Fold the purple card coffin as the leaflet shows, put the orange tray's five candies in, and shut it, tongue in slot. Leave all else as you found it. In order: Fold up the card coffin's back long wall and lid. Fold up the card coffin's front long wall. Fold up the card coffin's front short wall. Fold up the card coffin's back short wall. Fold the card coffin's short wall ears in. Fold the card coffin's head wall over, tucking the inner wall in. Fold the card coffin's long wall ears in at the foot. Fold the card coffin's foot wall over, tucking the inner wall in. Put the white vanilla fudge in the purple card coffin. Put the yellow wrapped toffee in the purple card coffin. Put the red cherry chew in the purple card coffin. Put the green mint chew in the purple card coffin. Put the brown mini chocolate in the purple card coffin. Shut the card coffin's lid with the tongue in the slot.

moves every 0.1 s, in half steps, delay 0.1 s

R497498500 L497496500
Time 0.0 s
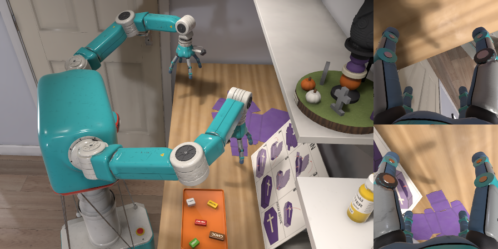C541 R543713463500600500468500595126t500427623i572500623m500572623r428500623e503669404 L502706584499600500531500405126t500573623i573500623m500427623r427500623e437664614

R485502497500502500500
R466510495500506500500 L499498498
R443518489500510500500 L499498498
R422528486502512499500
R410534485502516499500
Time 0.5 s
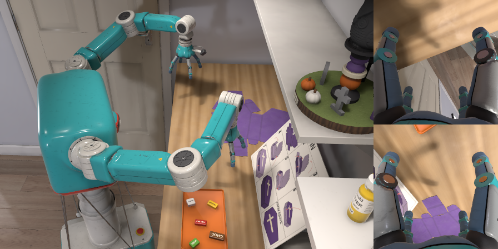C541 R534717462500600500473500596126t500427623i572500623m500572623r428500623e501670399 L502706584499600500531500405126t500573623i573500623m500427623r427500623e437664613

R406534486500516500500
R417530487498514501500e481496466
R437522488500510500500
R462510493501506502500
R485502497
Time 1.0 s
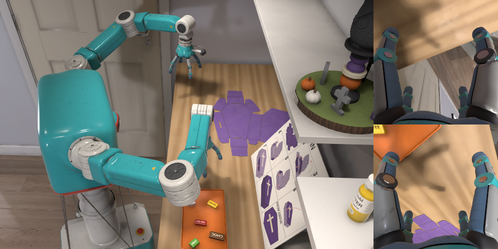C541 R513725458501600500485500599126t500427623i572500623m500572623r428500623e496670388 L502706584499600500531500405126t500573623i573500623m500427623r427500623e437664613

R497498500
hold
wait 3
R497496500
R497494500
hold
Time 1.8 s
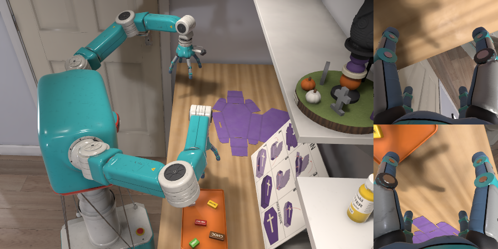C541 R512725458500600500486500599126t500427623i572500623m500572623r428500623e496670387 L502706584499600500531500405126t500573623i573500623m500427623r427500623e437664613

hold
hold
R499494498 L497492500
R499484498e503502500 L497482500e501496502
R497468500e504498499 L499468498e501488502
R497458500e503486500 L499458498e502474499
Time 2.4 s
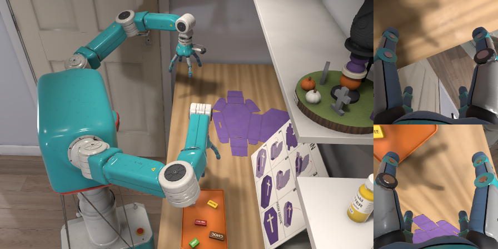C541 R513723458500600500486500599126t500427623i572500623m500572623r428500623e496670387 L502705584499600500531500405126t500573623i573500623m500427623r427500623e437663614

R497450500499500498500e501478502 L496450498e500468497
R499448498e501476502 L497446500e500466497
R499452498e500474500 L497450500e500466497
R497456500e500472500 L499454498e500466497
R497458500e500472500 L499458498e500466497
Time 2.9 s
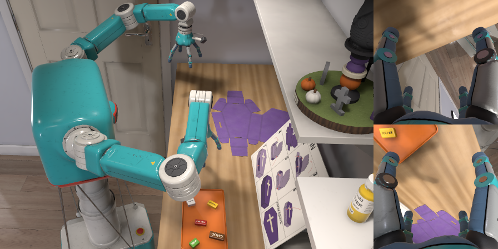C541 R513710458501600500486500599126t500427623i572500623m500572623r428500623e496664388 L502691584499600500531500405126t500573623i573500623m500427623r427500623e437655613

R499458498e500472500 L498458501e499466498
R500456500e500472500 L498458501e499464498
R497458500e501472502 L499458498e500466497
R497460500e500472500 L499460498e502468499
R497458500e500472500 L499458498e500464500
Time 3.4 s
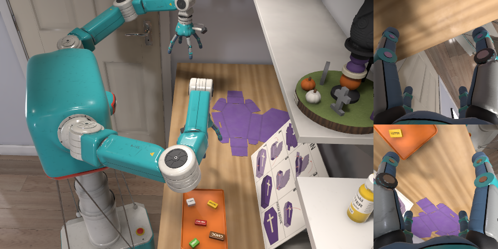C541 R512698458501600500486500599126t500427623i572500623m500572623r428500623e497656388 L502680584499600500531500405126t500573623i573500623m500427623r427500623e437645612

R498456501e501470502 L497456500e500462500
R499456498e501470502 L497456500e500462500
R499462498e500474500 L497462500e500466500
R499474498e501484502 L499472498e501476502
R497486500e503502503
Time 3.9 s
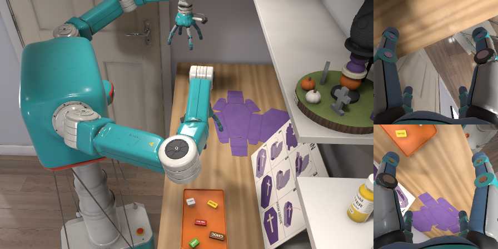C541 R513688458501600500486500599126t500427623i572500623m500572623r428500623e497648389 L502669584499600500531500405126t500573623i573500623m500427623r427500623e437635612

hold
R498498501501500502500
R500494500
L497494500
hold
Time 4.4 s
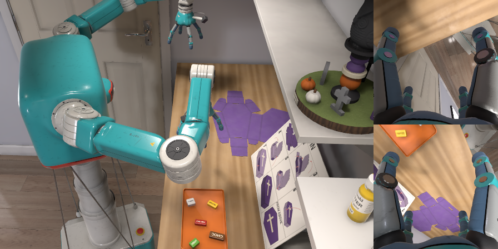C541 R513687458500600500486500599126t500427623i572500623m500572623r428500623e497648389 L502669584499600500531500405126t500573623i573500623m500427623r427500623e438634612

L499496498
L500498494497498500500
L501500489495498497500
L501500480490496495500e497496503
L503500473486494496500e494492502
L505500466482492494500e498494501
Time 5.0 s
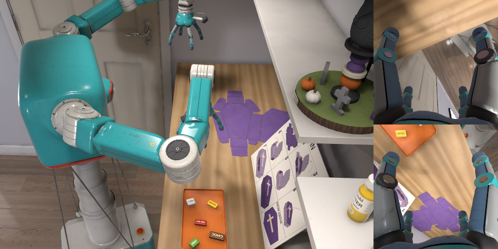C541 R513687458500600500486500599126t500427623i572500623m500572623r428500623e497648389 L502669581501600496533495406126t500573623i573500623m500427623r427500623e437634612

L506502458479490494500e497498503
L506500452473488494500e491492505
L507498447469484495500e491492505
L507494441465480496500e495496504
L507492435460478497500e494496505
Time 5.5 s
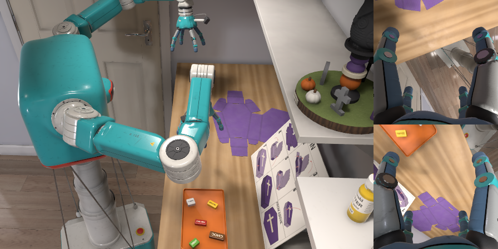C541 R513687458500600500486500599126t500427623i572500623m500572623r428500623e497648389 L505670569507596474542474413126t500573623i573500623m500427623r427500623e436632613

L508486432457474500500e490492506
L509482434454468502500e490492506
L512476437450464506500e488494508
L515470442447458512500e490494506
L519466449443454517500e490494506
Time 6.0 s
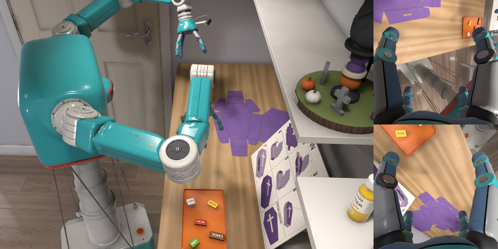C541 R513687458500600500486500599126t500427623i572500623m500572623r428500623e497648389 L508666550517579441564445446126t500573623i573500623m500427623r427500623e433630614

L524462458439448521500e487494509
L529458469436442527500e482490510
L535460485432436535500e485490507
L543464500429432546500e490496506
L547470515421426555500e490496506
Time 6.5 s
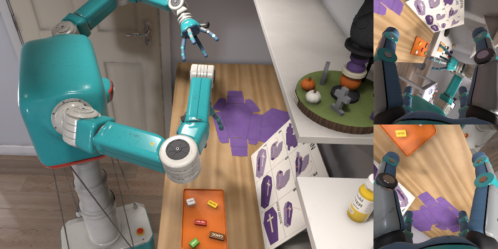C541 R513687458500600500486500599126t500427623i572500623m500572623r428500623e497648389 L516656540541544420587454519126t500573623i573500623m500427623r427500623e430627616

L547482533416422565500
L542498545411422572500
L537514552407424576500
L529532557407426576500
L519546558408426574500
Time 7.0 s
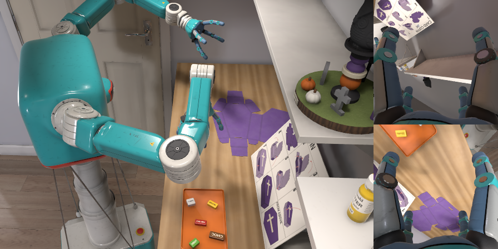C541 R513687458500600500486500599126t500427623i572500623m500572623r428500623e497648389 L528653548573524435555536575126t500573623i573500623m500427623r427500623e427627618

L506558556411428572500
L493566553414428569500e498500501
L481574551420426567500e497494500
L468576546426426564500e497496500
L456580541432424562500e498500501
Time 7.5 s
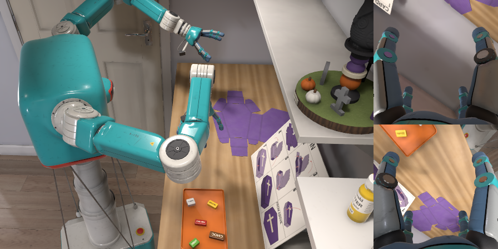C541 R513687458500600500486500599126t500427623i572500623m500572623r428500623e497648389 L531672566585544472457590511126t500573623i573500623m500427623r427500623e426627618

L445580534439424558500e498500501
L436578529445426556500e498502501
L427572523452426555500e498502501
L422564517461430550500
L420556511467432547500e500500500
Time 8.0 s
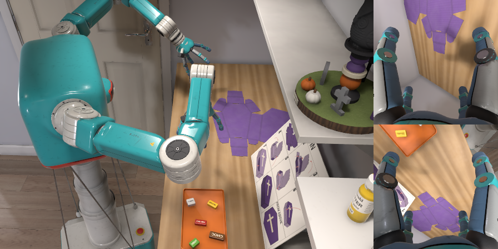C541 R513687458500600500486500599126t500427623i572500623m500572623r428500623e497648389 L514695576562578493441541430126t500573623i573500623m500427623r427500623e426627619

L420546509473436545500e502498499
L423538503480442541500e502498499
L425532502485448537500
L431524499488454535500
L438518498491460532500
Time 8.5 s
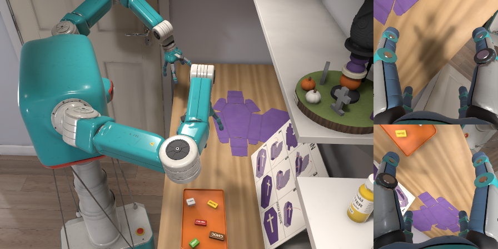C541 R513687458500600500486500599126t500427623i572500623m500572623r428500623e497648389 L492708578527596500484505401126t500573623i573500623m500427623r427500623e425628619

L448512498494466527500
L456506498497472521500
L465502496499480517500
L473500497499486511500
L485500497499492508500
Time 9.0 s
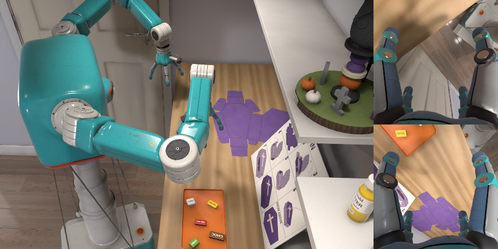C541 R513687458500600500486500599126t500427623i572500623m500572623r428500623e497648389 L478712578503600500514500401126t500573623i573500623m500427623r427500623e425628620

hold
hold
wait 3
L497496500
L497494500
hold
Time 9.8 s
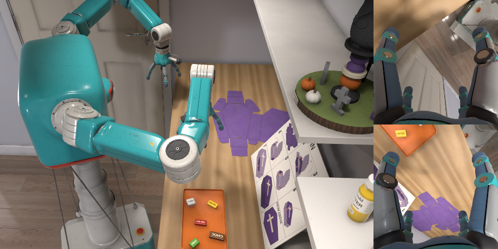C541 R513687458500600500486500599126t500427623i572500623m500572623r428500623e497648389 L476712578500600500517500402126t500573623i573500623m500427623r427500623e425628620

hold
hold
B499500502
B494500510
B486500524
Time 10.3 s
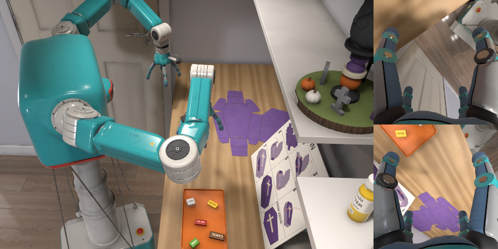C541 R513687458500600500485500599126t500427623i572500623m500572623r428500623e497648389 L476712578500600500518500402126t500573623i573500623m500427623r427500623e425628620

L492496499 B478500538
R492494499 B472500550
R496496501 L496496498502498499500 B466501563
L500498500 B461502574
R500498500 L498498501 B459502583
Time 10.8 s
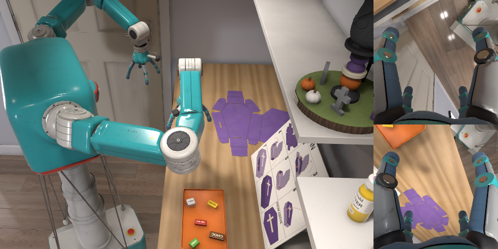C541 R504687467500600500473500596126t500427623i572500623m500572623r428500623e497648396 L452712581500600500530500405126t500573623i573500623m500427623r427500623e396628616

R500498500 B457503593
L497498500 B457504598
R498498501 B460506597
B465508590
B470509582
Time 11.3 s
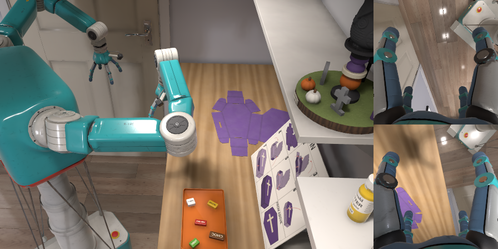C541 R484687482500600500450500586126t500427623i572500623m500572623r428500623e496648411 L405712579500600501553500416126t500573623i573500623m500427623r427500623e347628601

B475510573
R502498499 L503498500 B483511560
B491513545
B500513532
R503500500 B510514527
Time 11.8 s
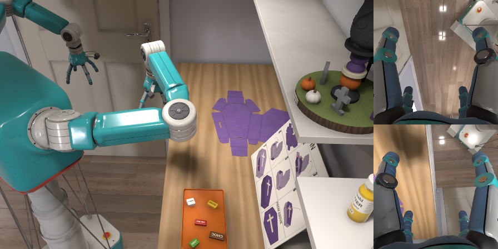C541 R474687494500600500437500577126t500427623i572500623m500572623r428500623e497648425 L381712577500600501566500425126t500573623i573500623m500427623r427500623e318628588

L501498502 B521515525
B530515524
B539515533
R500498503 B545516543
B549517549
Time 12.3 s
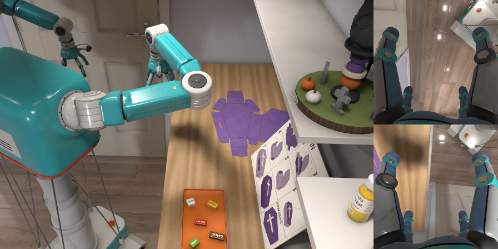C541 R476687528500600501423499564126t500427623i572500623m500572623r428500623e510648461 L369711592500600501579501439126t500573623i573500623m500427623r427500623e304628589

B550519551
B549520548
B546522541
B540523532
B531525522
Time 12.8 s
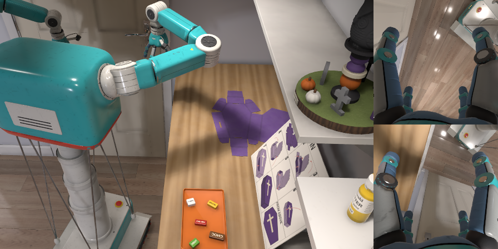C541 R472687579500600500409500542126t500427623i572500623m500572623r428500623e521648522 L352712613500600500592500461126t500573623i573500623m500427623r427500623e290628593

B521526508
B510528492
R501494489 L502494493 B501529479
B497529474
L503496497500502500500 B497527482
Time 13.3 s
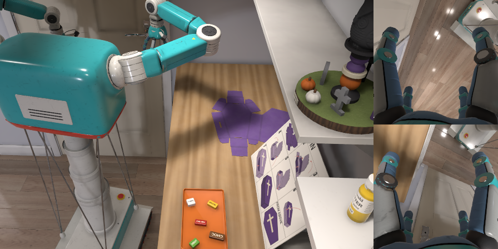C541 R472687590500600500408500540126t500427623i572500623m500572623r428500623e523648542 L351712621500600500593500464126t500573623i573500623m500427623r427500623e288628598

B498526480
B499526468
B499525461
B500524454
R500498497 B501522449
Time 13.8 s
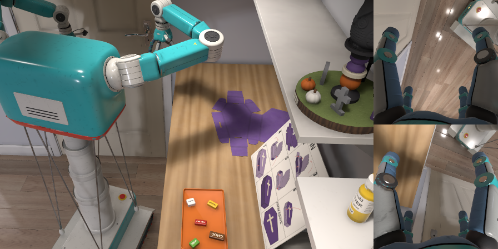C541 R478687583500600500412500547126t500427623i572500623m500572623r428500623e525648532 L361712625500600500589500455126t500573623i573500623m500427623r427500623e295628608

L500500503 B502521440
B503519431
B503517427
R500498500 L500498500 B504514423
R502498499 B505511420
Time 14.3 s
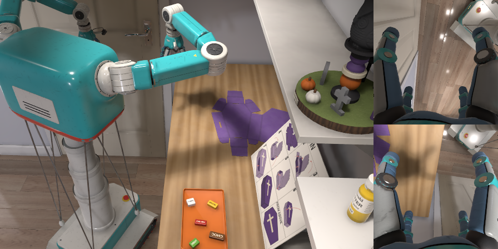C541 R491687567500600500423500564126t500427623i572500623m500572623r428500623e526648508 L384712631500600500579500438126t500573623i573500623m500427623r427500623e315628626

L503498500 B506509416
R502498499500502500500 B508506412
B508503411
B509501409
B510498411
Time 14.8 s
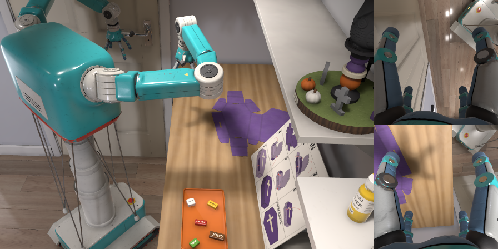C541 R502687543500600500443500582126t500427623i572500623m500572623r428500623e520648474 L415712632500600500560500420126t500573623i573500623m500427623r427500623e350628647

B511495414
B511492415
B512489419
B512486426
B512483436
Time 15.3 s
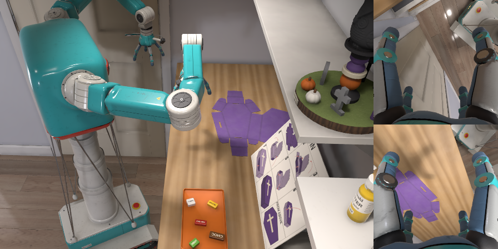C541 R506687503500600500478500598126t500427623i572500623m500572623r428500623e500648436 L460712619500600500526500403126t500573623i573500623m500427623r427500623e400628657

B512481444
B510478447
L499498498 B508476449
B507473454
B507470459
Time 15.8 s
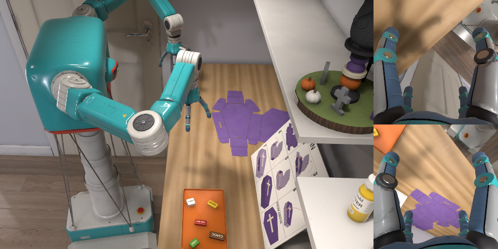C541 R502687476500600500507500600126t500427623i572500623m500572623r428500623e476648412 L491712600500600500497500400126t500573623i573500623m500427623r427500623e446628653

B506468462
B504466466
B503464472
B503462479
R501498502500498500500 B502460485
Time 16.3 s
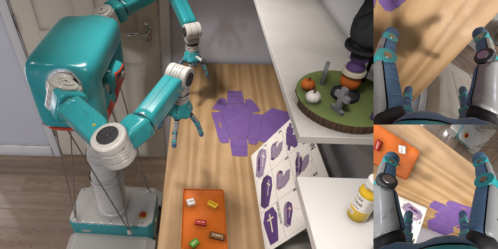C541 R495687457500600500527500596126t500427623i572500623m500572623r428500623e455648400 L510712581500600500476500403126t500573623i573500623m500427623r427500623e478628641

B501459491
B501458487
B502458483
B502457487
L500498500
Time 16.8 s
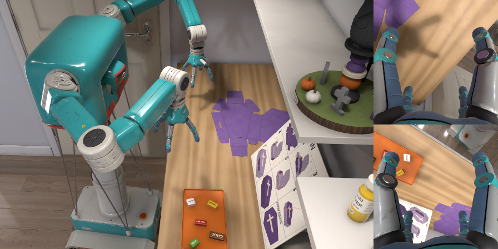C541 R492687452500600500532500595126t500427623i572500623m500572623r428500623e448648398 L514712575500600500471500404126t500573623i573500623m500427623r427500623e487628636

hold
hold
hold
R502498499
hold
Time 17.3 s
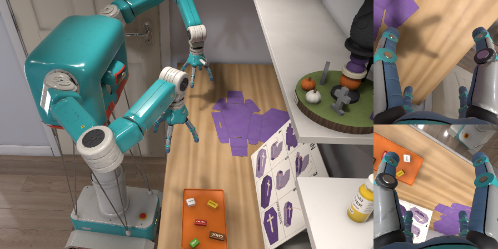C541 R492687452500600500532500595126t500427623i572500623m500572623r428500623e447648398 L514712575500600500471500404126t500573623i573500623m500427623r427500623e487628636

hold
hold
hold
hold
B500500500
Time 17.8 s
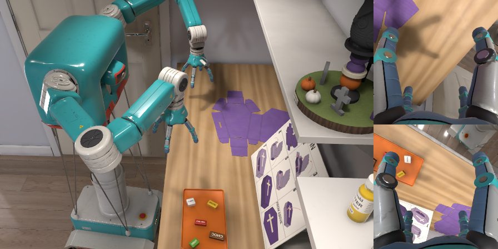C541 R492687452500600500533500595126t500427623i572500623m500572623r428500623e446648397 L514712575500600500470500405126t500573623i573500623m500427623r427500623e488628636

Li504500498r496500498
Li511500494r489500494
R505498506500498500500 L499498508500498500500i516500491r484500491
L501500510i519500488r481500488
L494496502
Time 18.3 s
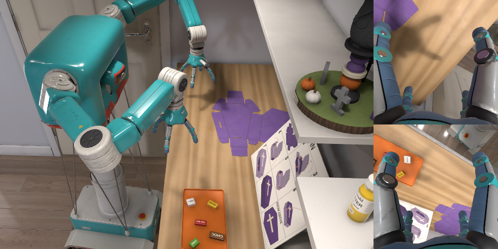C541 R492687452500600500532500595126t500427623i572500623m500572623r428500623e445648398 L514712576500600500471500404126t500573623i585500617m500427623r415500617e488628636

R489496496 L493494495i508500494r492500494
R493496495 L500496494i504500497r496500497
R499498498500502500500 L505500496500502500500
R499498498
Ri504500498r496500498 L497496500
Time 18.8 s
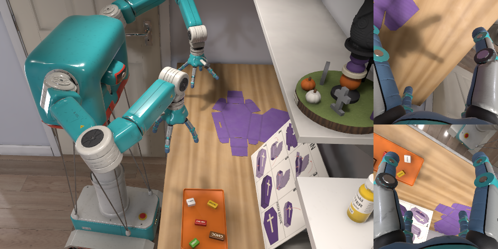C541 R492687452500600500533500595126t500427623i572500623m500572623r428500623e446648398 L514712575500600500470500405126t500573623i596500609m500427623r404500609e488628636

Ri512500494r488500494
Ri512500494r488500494
Ri516500491r484500491
Ri513500491r487500491
Ri510500492r490500492
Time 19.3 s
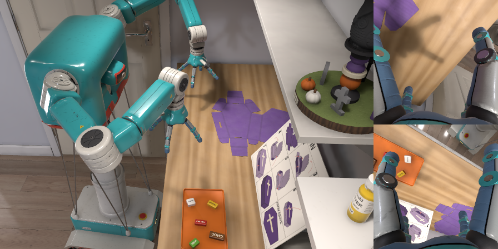C541 R492687452500600500533500595126t500427623i588500615m500572623r412500615e446648397 L514712575500600500470500405126t500573623i596500609m500427623r404500609e488628636

Ri507500494r493500494
hold
R500500503500502500500t500504500m500496500 L501498502500502500500t500496500m500504500
R501510510500514500500t500512500m500488500 L514502504500512500500t500488500m500512500
R502522517500528500500t500512500 L532506507500524500500t500488500m500512500
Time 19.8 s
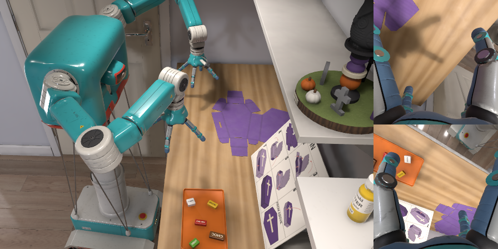C541 R492688452500600500535500594126t500430623i596500608m500570624r404500608e446648398 L514712575500600500468500405126t500570623i596500609m500430623r404500609e488628636

R505538527500546500500t500510499m500490499 L552512511500540500500t500490500m500511500
R507548536500560500500t500507500m500490500 L566516515502554499500t500493500m500511500
R507552542500564500500t500505500m500489500 L571516515502558499500t500495500m500510500
R509554540500566500500t500505500m500488500 L574516515500560500500t500495500m500504500
R509554540502566499500t500506500m500490500 L574518515500560500500t500494500m500504500
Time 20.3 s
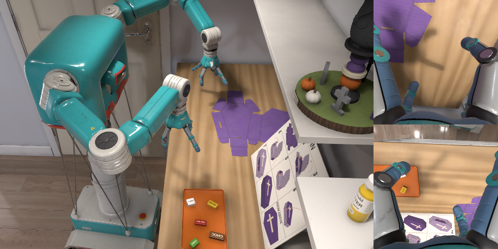C541 R494700461500600500575500566094t500445623i596500608m500552623r404500608e452654402 L531716578500600500431500428094t500555624i596500609m500448624r404500609e491634633

R507554539502566499500t500507500m500496500 L573518516502560499500t500501500m500506500e519528470
R507552539500566500500t500508500m500497500 L571516515502560499500t500491500i498500501m500523497r502500501
R507552539500566500500t500499500i500500501m500494499r500500501 L571514515502560499500t500498500i500500499m500500499r499500499
R509552540499566498500t500509499i496500503m500478496r504500503 L571516515502558499500t500491499i500500499m500507499r499500499
R507552539500564500500t500501500i499500500m500501500r501500500 L570520516502556499500t500502500i502500498m500489501r497500497
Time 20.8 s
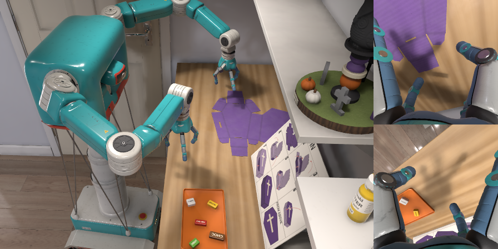C541 R496716472500600500600500509077t500452623i597500608m500542623r403500608e458664409 L551722582500600500403500475076t500548624i593500612m500459623r406500611e496644625

R506542532502554499500t500503500m500506501 L556526512502546499500t500502500i502500498r497500497
R503528521502538499500 L538536510502532499500i502500498
R499512511500520500500i503500497r497500497 L520546504500518500500i502500498
R498502504 L504552502i502500498
Ri505500495r495500495 L498544501
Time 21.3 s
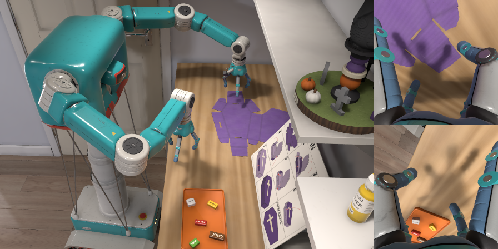C541 R498724478500600500596500473075t500455623i592500612m500544623r408500612e462672415 L563733584499600500400499507085t500549624i591500613m500451623r406500611e500656614

L498530501
L500514500i504500497
Ri503500497r497500497
Ri503500497r497500497
L497496500i503500497
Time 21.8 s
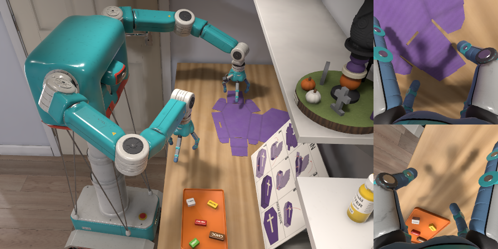C541 R498724478500600500596500473075t500455623i593500611m500544623r407500611e462672415 L563739584500600500400500507086t500549624i592500612m500450623r406500611e500662611

Li503500497
Lm500501500r498500498
L499506498t500495500m500507500
L502516496t500500499m500501500
L500524494t500494499i503500498m500509499r498500498
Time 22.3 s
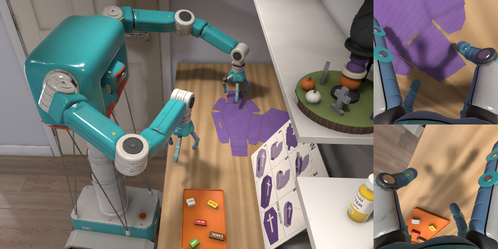C541 R498724478500600500596500473075t500455623i593500612m500544623r407500612e462672415 L563740584500600500400500506081t500547624i593500612m500453623r407500611e500662611

L500526494502502499500t500502500i503500497m500498500r497500497
L500522497i503500497m500497500
L500516500
L499510498t500501500
L497506500
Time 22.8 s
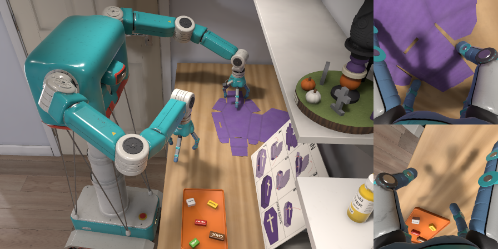C541 R498724478500600500596500473075t500455623i593500612m500544623r407500612e462672415 L564746583500600500400500507083t500549623i596500609m500453623r407500612e500668607

L497506500
Lm500498500
hold
hold
L497506500499500498500t500491498m500508497
